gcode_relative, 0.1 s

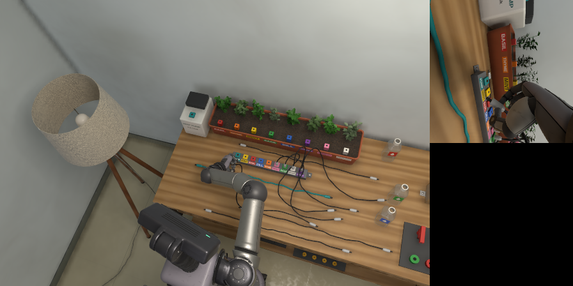R 547 40 896, 19 -54 -82, 98 18 11, 2, tips 15 28 90, 16 47 91, 6 38 52, -8 36 47. Base. Camera -33 -305 2460, 38 27 -89, 33 -93 -15

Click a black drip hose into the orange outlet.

G91 G1 X9.3 Y-15.1 Z1.3 A-4.0 B-0.2 C1.0 S0.0
